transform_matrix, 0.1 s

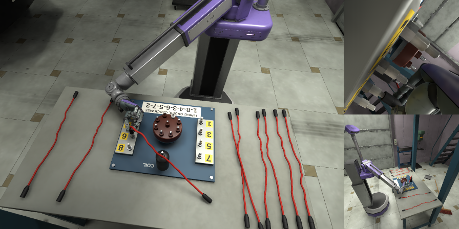R 696 -385 90, 99 11 -3, -11 99 9, 7, tips 12 28 124, 24 50 120, 7 49 124, -8 29 64, -17 31 56. Base. Camera 1114 -184 823, -57 -5 -82, -12 99 2
matrix: -0.038 -0.107 0.994 0.696 0.082 0.991 0.110 -0.385 -0.996 0.086 -0.029 0.090; gripper: 0.007; thumb: 0.012 0.028 0.124; index: 0.024 0.050 0.120; middle: 0.007 0.049 0.124; ring: -0.008 0.029 0.064; little: -0.017 0.031 0.056
base: 0.000 0.000 0.000

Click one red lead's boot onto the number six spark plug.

matrix: -0.049 -0.106 0.993 0.694 0.087 0.990 0.110 -0.387 -0.995 0.092 -0.039 0.084; gripper: 0.000; thumb: 0.025 0.087 0.082; index: 0.014 0.025 0.105; middle: 0.002 0.020 0.103; ring: -0.009 0.029 0.063; little: -0.016 0.031 0.057
